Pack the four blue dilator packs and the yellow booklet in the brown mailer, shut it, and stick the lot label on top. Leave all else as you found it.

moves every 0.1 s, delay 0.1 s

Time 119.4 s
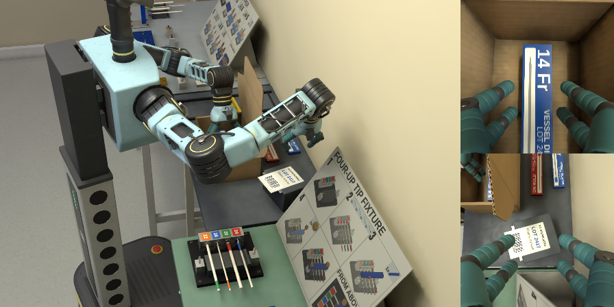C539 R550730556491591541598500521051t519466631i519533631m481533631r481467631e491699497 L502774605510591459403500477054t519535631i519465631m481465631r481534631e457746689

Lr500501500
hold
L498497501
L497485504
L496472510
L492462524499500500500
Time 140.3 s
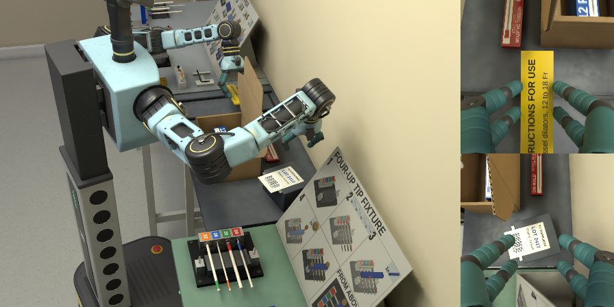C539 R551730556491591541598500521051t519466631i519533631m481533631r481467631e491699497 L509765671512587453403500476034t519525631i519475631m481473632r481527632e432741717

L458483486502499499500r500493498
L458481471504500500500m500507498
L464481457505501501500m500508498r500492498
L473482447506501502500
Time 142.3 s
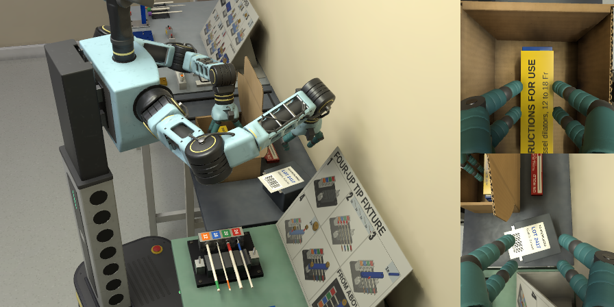C539 R550730556491591541598500521051t519466631i519533631m481533631r481467631e491699497 L503771604507594468403500477034t519525631i519475631m481473631r481526631e462740686

Li500490500m500500499r500501499
Lm500498499r500502499
Lm500498499r500503499
Lm500497499r500504499
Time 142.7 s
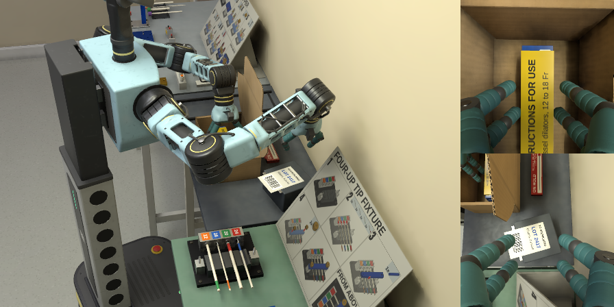C539 R550730556491591541598500521051t519466631i519533631m481533631r481467631e491699497 L503771604508594468403500477053t519535631i519466631m481471630r481529630e462740686

Lm500495500r500505500
Lm500495501r500505501
Lm500496501
hold
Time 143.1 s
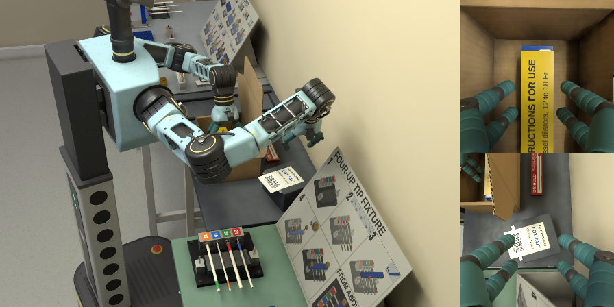C539 R550730556491591541598500521051t519466631i519533631m481533631r481467631e491699497 L503771604508594468403500477054t519535631i519465631m481466631r481535631e462740686

hold
L497487504m500499500
L496473508
L494457512
L492450513
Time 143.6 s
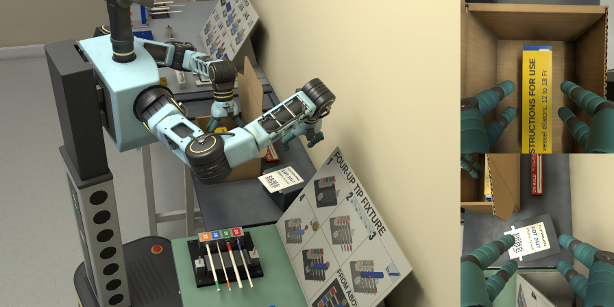C539 R550730556491591541598500521051t519466631i519533631m481533631r481467631e491699497 L502764606508594468403500477054t519535631i519465631m481465631r481535631e462737687

L492454512
L494463510
L496477507
hold
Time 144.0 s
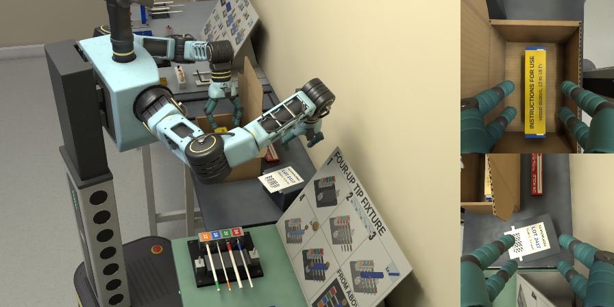C539 R550730556491591541598500521051t519466631i519533631m481533631r481467631e491699497 L500751609508594468403500477054t519535631i519465631m481465631r481535631e464732689

hold
hold
hold
B497500498
B487498490
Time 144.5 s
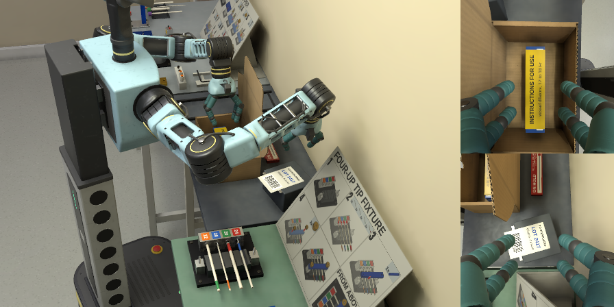C539 R550730556491591541598500521051t519466631i519533631m481533631r481467631e490699496 L500750610508594468403500477054t519535631i519465631m481465631r481535631e464732688

B473497479
B459495469
B449494462
B441494456
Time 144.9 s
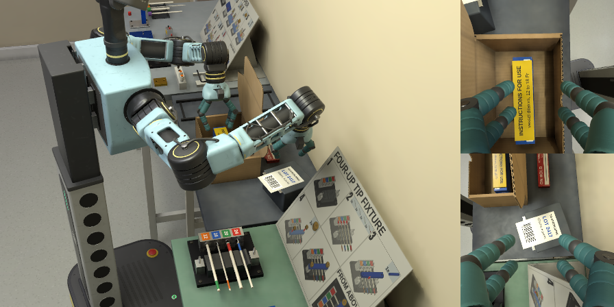C539 R537730540494591542599500515051t519466631i519533631m481533631r481467631e468698482 L490750597505594467401500484054t519535631i519465631m481465631r481535631e458732675

L499499501 B438494453
B438494453
B443494457
B451495463
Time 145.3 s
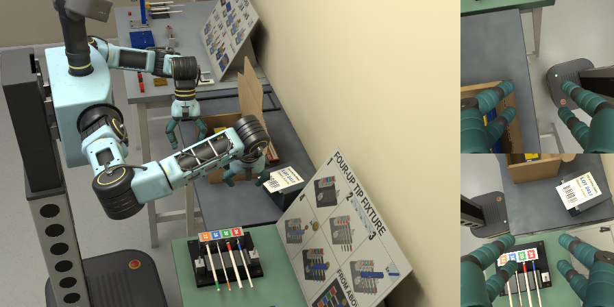C539 R505730510500591542600500501051t519466631i519533631m481533631r481467631e431699462 L467750573501594467400500498054t519535631i519465631m481465631r481535631e446732656

B462496471
B475497481
B489499491
hold
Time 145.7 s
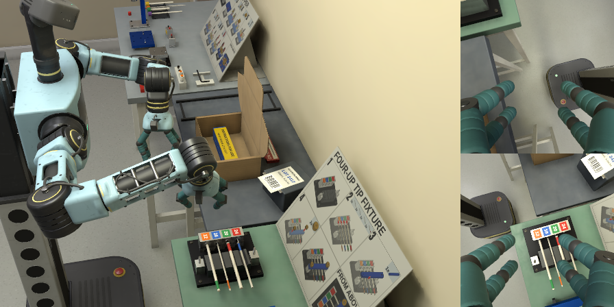C539 R486729496503590543600499494051t519466631i519533631m481533631r481467631e413699455 L452750561499594467400501505054t519535631i519465631m481465631r481535631e440732647

hold
hold
hold
hold
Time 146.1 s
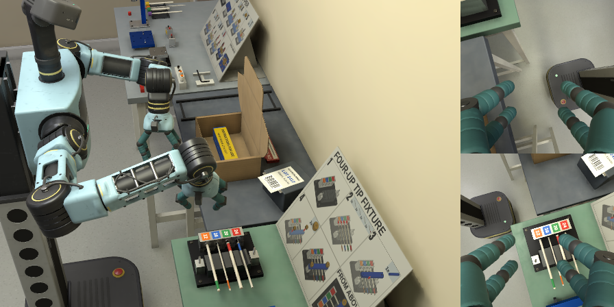C539 R487730497503591542600500494051t519466631i519533631m481533631r481467631e413699455 L454750562498594467400500505054t519535631i519465631m481465631r481535631e440732647

hold
hold
hold
R505504513502501499500t500512500i500488500m500488500r500512500 L504497512500498500500t500488500i500512500m500512500r500488500
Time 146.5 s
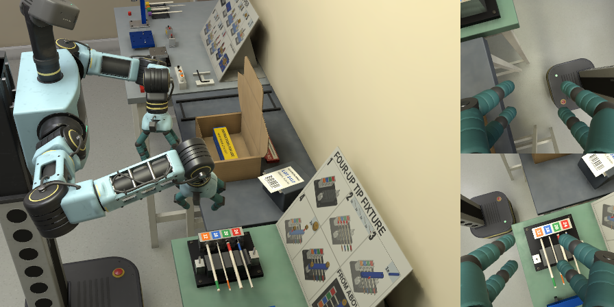C539 R487730496503591542600500494051t519466631i519533631m481533631r481467631e413699455 L453750561498594467400500505054t519535631i519465631m481465631r481535631e440732647

R510509526504502497500 L510494524499496499500
R519513541505503496500t500512500i500488500m500488500r500512500e535558503 L518490540499494499500t500488500i500512500m500512500r500488500
R526514550505503496500t500505499i500492498m500492498r500508498e551577514 L523488550499492499500t500496499i500505499m500505499r500495499
R533512555505503497500t500514495i500478492m500478492r500522492 L527487556499491500500t500486495i500521493m500521493r500479493
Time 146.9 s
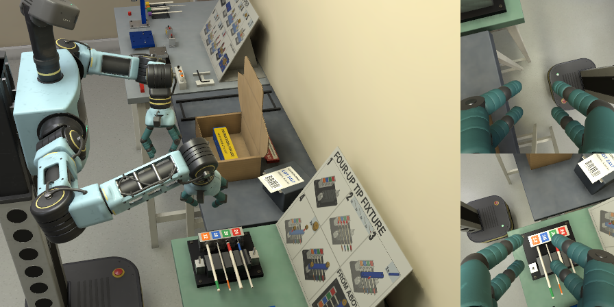C539 R491733505506589546600498492027t519479631i519522631m481522631r481478631e422713456 L457748570501594466400501500031t519523631i519476631m481476631r481524631e438732656

R537508558t500505499i500492498m500492498r500508498 L528487558499491500500t500496499i500505499m500505499r500495499e486487544
R538504560t500511496i500484494m500484494r500516494 L527486559499491499500t500487496i500520493m500520493r500480493e484484544
R538502560499500499500t500494503i500509504m500509504r500491504 L526485560499490499500t500505503i500495503m500495503r500505503
R538501559498500499500 L526485560499490499500t500504502i500494503m500494503r500506503
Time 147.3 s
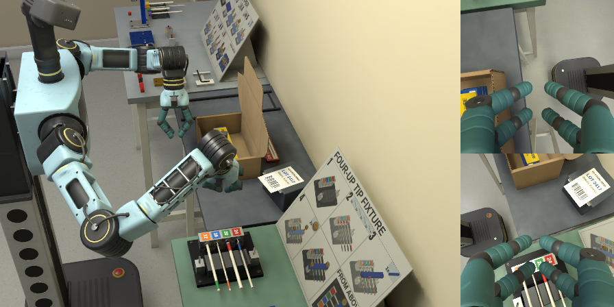C539 R504736523508587549599497490003t519488628i519508627m481508627r481492627e443729470 L467744588505593465401501490007t519513628i519490627m481490627r481510627e433728670

R539500557498500500500 L527486559499490499500
R540498556497500500500t500497501 L527486559499491499500i500494502m500494502
R541496555496500501500 L527486559499490499500
R540495553496500501500i500501500m500501500r500499500 L527486559499490498500
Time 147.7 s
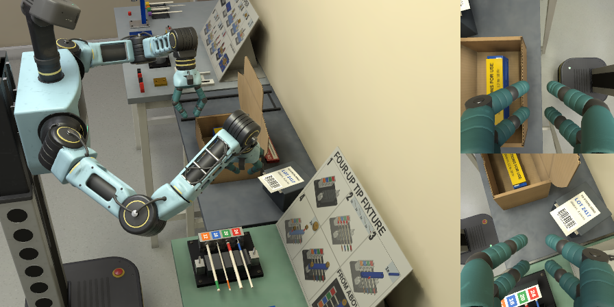C539 R517736542506588547600498490021t519481631i519518631m481518631r481482631e458728489 L477739608510593464402502479021t519519631i519482631m481482631r481518631e427726679

R537494550496500500500 L526486559499490498500
R530495541497500500500 L526486559498490498500
R523496531497500499500 L526486558498490499500
R514498517 L527487558499490499500
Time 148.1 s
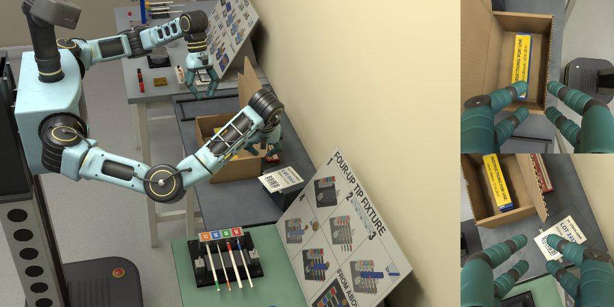C539 R529735558503590543600500491022t519481631i519519631m481519631r481481631e466720506 L486735628515592463405503468022t519519631i519481631m481481631r481518631e423723685

R506498507 L527487557499490499500
L528489558499490498500
L528491557499490498500
L529498555499491499500
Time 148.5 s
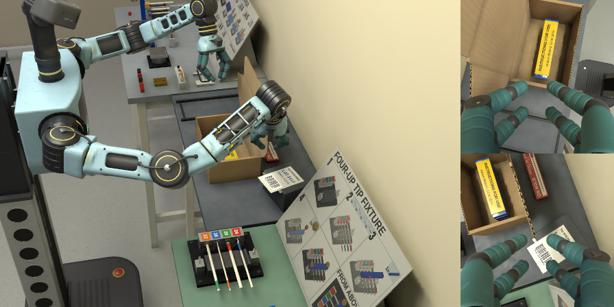C539 R532734561504591542600499491022t519481631i519519631m481519631r481481631e467718509 L495731645519591463409502459022t519519631i519481631m481481631r481518631e422721686

L529506550499493500500
L526512540500494501500
R499500499 L521513529501496501500
L513510516
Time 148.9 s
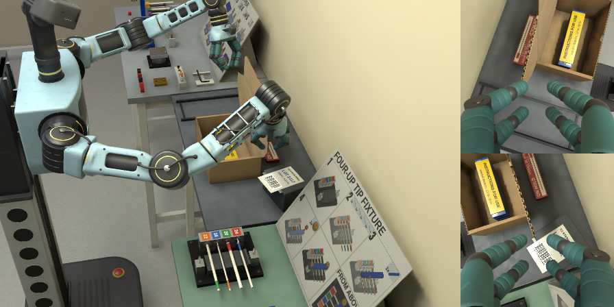C539 R532734561505591542600499491022t519481631i519519631m481519631r481481631e467718509 L506732664522590462413500450022t519519631i519481631m481481631r481518631e425716683

hold
hold
hold
hold
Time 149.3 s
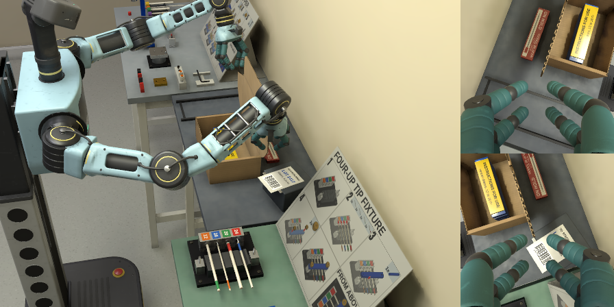C539 R532734561505591542600499491022t519481631i519519631m481519631r481481631e467718509 L508734667522590464414501449022t519519631i519481631m481481631r481518631e426716682

hold
hold
hold
L499499498
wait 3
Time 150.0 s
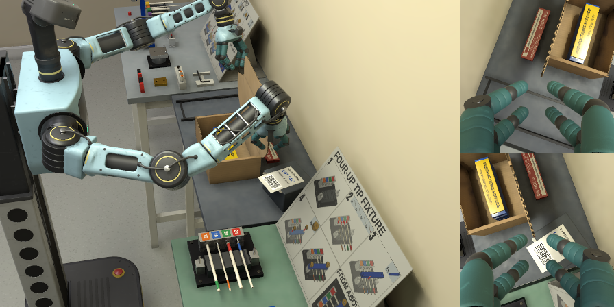C539 R532734561505591542600499491022t519481631i519519631m481519631r481481631e467718509 L509734666522591464414501449022t519519631i519481631m481481631r481518631e426716682

hold
R497509503501501501500 L499509492499499500500
R495519506501502501500 L499518485499498501500
R494527510501502501500 L501527482e498514500
R495528512 L502528483
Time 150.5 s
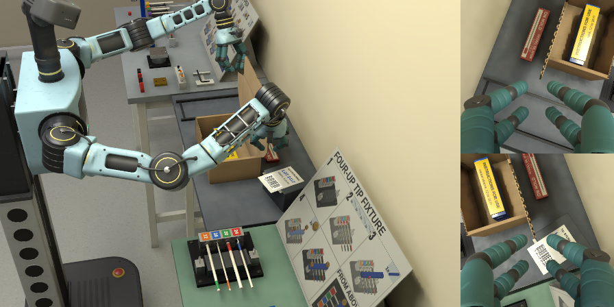C539 R532738562505590542599500490022t519481631i519519631m481519631r481481631e466722508 L509738664522590464415500448022t519519631i519481631m481481631r481518631e426719682

R496521509 L501520488
hold
hold
R498500500t500505500i500495500m500495500r500505500 Lt500496500i500505500m500505500r500495500
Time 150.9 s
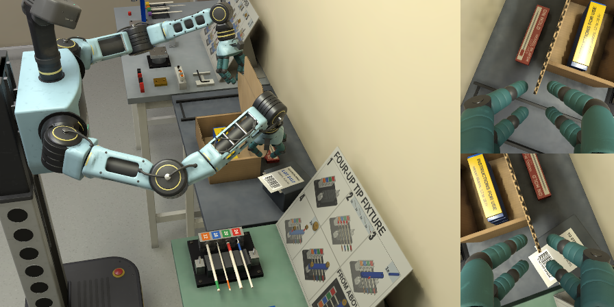C539 R531744565505590543599500489022t519481631i519519631m481519631r481481631e466725508 L510744660522591464415500448022t519519631i519481631m481481631r481518631e425721682

hold
Rt500505500i500495500m500495500r500505500 Lt500496500i500505500m500505500r500495500
Rt500506500i500495500m500495500r500505500 Lt500496500i500505500m500505500r500495500
Rt500505500i500495500m500495500r500505500 Lt500496500i500505500m500505500r500495500
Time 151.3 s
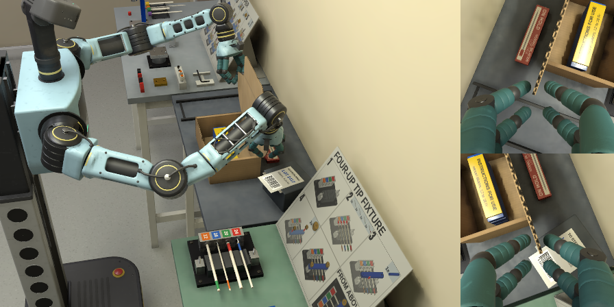C539 R531745565505590543599500489012t519486631i519514631m481514631r481486631e466725508 L509744660522590464415500448013t519515631i519486631m481486631r481514631e425721682

Rt500506500i500495500m500495500r500505500 Lt500496500i500505500m500505500r500495500
Rt500506500i500495500m500495500r500505500 Lt500496500i500505500m500505500r500495500
Rt500506500i500495500m500495500r500505500 Lt500496500i500505500m500505500r500495500
Rt500501500i500499500 Lt500496500i500505500m500505500r500495500
